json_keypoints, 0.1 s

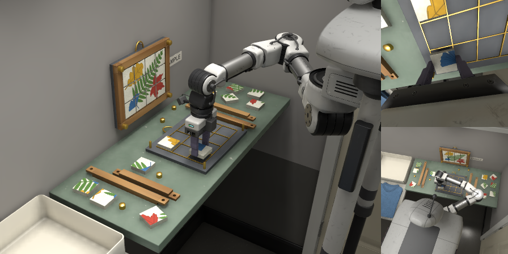R 581 92 49, 0 0 -100, 7 -100 0, 53. Base. Camera -57 1033 827, 50 -69 -53, -81 -59 2
{"arm": {"points": [581.0, 91.8, 169.3, 578.3, 128.7, 49.5, 583.5, 56.1, 49.1]}, "base": [0.0, 0.0, 0.000]}

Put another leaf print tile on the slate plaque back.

{"arm": {"points": [582.7, 92.9, 159.3, 580.0, 124.9, 39.4, 585.0, 62.2, 39.1]}, "base": [-0.1, 0.1, 0.000]}
